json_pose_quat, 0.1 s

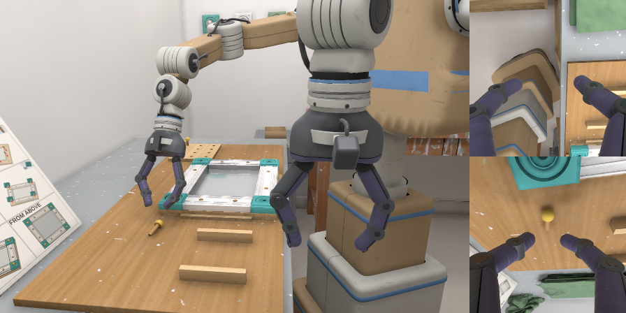R 536 -19 77, 24 36 -90, -83 56 0, 28, tips 0 -23 146, 0 22 147. L 356 350 169, 0 0 -100, 92 -40 0, 58, tips 0 38 146, 0 -37 146. Base. Camera 540 641 374, -24 -92 -30, -96 26 -3
{"right": {"position": [0.536, -0.019, 0.077], "rotation": [0.195, -0.459, 0.860, 0.106], "gripper": 0.028, "thumb": [0.000, -0.023, 0.146], "index": [0.000, 0.022, 0.147]}, "left": {"position": [0.356, 0.350, 0.169], "rotation": [0.002, 0.836, 0.549, 0.000], "gripper": 0.058, "thumb": [0.000, 0.038, 0.146], "index": [0.000, -0.037, 0.146]}, "base": [0.000, 0.000, 0.000]}

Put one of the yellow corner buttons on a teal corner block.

{"right": {"position": [0.537, -0.018, 0.069], "rotation": [0.194, -0.459, 0.860, 0.108]}, "left": {"position": [0.356, 0.349, 0.169], "thumb": [0.000, 0.037, 0.146]}}
